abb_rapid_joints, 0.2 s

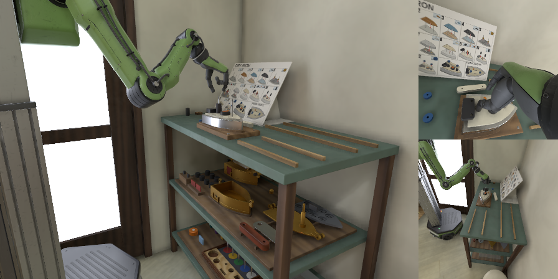R joints 14 23 116 -93 55, 541 -308 963, 25 12 -96, 66 -74 8, 15, tips 15 26 124, 15 68 125, 6 43 74, -10 40 66. Torso joints 736. Base. Camera -370 -940 1050, 77 58 -26, 60 -80 -1
MoveAbsJ [14.4,22.7,116.2,-92.8,54.8], vmax, fine, tool0;
g_MoveTo 15.0;
Set_thumb [14.9,25.6,124.3];
Set_index [15.2,68.1,125.4];
Set_middle [6.2,43.2,74.1];
Set_ring [-10.1,40.2,66.1];
Set_torso [736.4];
Set_base [0.0,0.0,0.0];

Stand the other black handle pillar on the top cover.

MoveAbsJ [18.2,18.2,111.2,-91.4,48.8], vmax, fine, tool0;
g_MoveTo 18.1;
Set_thumb [14.9,23.6,124.3];
Set_index [15.2,70.1,125.4];
Set_middle [6.1,43.4,73.7];
Set_ring [-10.2,40.9,65.3];
